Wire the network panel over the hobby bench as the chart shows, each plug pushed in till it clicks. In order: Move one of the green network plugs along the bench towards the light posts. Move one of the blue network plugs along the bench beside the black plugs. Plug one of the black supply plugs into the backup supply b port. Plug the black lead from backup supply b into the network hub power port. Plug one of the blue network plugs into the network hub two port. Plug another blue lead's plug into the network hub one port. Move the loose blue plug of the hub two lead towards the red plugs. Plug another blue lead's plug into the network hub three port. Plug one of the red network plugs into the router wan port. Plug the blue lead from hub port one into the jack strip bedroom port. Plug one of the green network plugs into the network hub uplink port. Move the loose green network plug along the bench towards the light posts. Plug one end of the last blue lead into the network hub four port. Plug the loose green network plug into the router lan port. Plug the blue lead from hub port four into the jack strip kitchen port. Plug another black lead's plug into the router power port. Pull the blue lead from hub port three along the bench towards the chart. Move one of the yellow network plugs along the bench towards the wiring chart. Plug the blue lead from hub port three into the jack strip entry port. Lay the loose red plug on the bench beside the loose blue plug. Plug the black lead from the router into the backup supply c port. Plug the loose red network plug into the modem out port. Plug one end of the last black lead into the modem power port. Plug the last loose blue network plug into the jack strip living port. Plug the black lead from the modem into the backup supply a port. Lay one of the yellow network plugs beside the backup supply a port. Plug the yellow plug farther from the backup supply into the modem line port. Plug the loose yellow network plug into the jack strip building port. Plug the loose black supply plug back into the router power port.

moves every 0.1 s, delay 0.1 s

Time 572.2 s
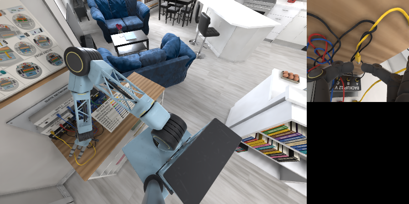C557 R354727303449586505477492403015t500479657i530624658m500517659r470623658e423571353

R514505493496521495500
R513506494497520495500t500499501i500505496
R509505496497516496500
R507504496497512497500i500502498m500501500
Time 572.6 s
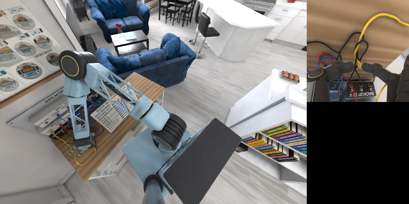C557 R359729301457589514449489414017t500479658i530624658m500519660r470625657e420572349

R505503498498509498500
R503502498499505498500
R501500499500502499500
hold
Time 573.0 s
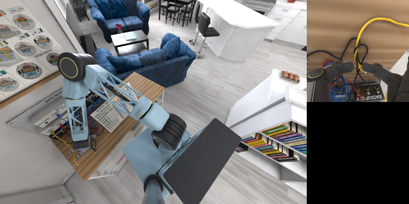C557 R361730300461591516442489420018t500478658i530624657m500520660r470625657e419573348

hold
hold
R503506500500501500500
R506511499500502500500
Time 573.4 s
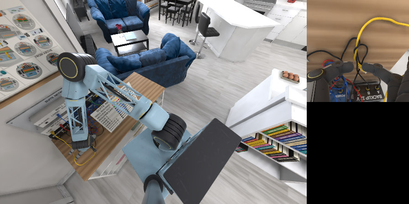C557 R361731300461591516441489420018t500478658i530624657m500520660r470625657e418574348

R505513499500502500500
R503512499500502500500
R502511500
R501508500
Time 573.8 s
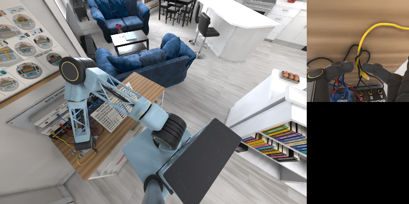C557 R363736300462591517439489422018t500478658i530624657m500520660r470625657e416579349

hold
hold
hold
Rt500504500m500496500
R500500501t500505500m500495500
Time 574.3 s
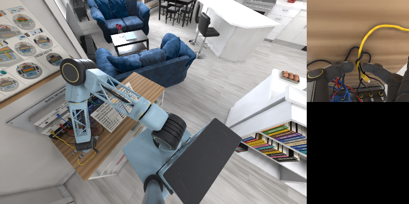C557 R363737300462591517439489422018t500478658i530624657m500520660r470625657e416580349

Rt500505500m500495500
Rt500504500m500495500
Rt500503500m500495500
Rt500503500m500495500
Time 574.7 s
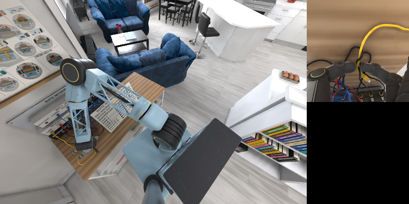C557 R363737300462591517439489422007t500484658i530624657m500514660r470625657e416580349

Rt500504500m500495500
Rt500504499m500494499
R501499500t500505499m500494499
Rt500502498m500495497
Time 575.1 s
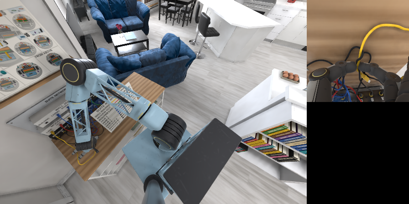C557 R363737300462591517439489422002t500485659i530624657m500510662r470625657e416580349

Rt500506496i500495504m500490494r500496503
Rt500510494i500493506m500484490r500493506
Rt500511493i500492506m500483489r500492506
Ri500492506r500492506
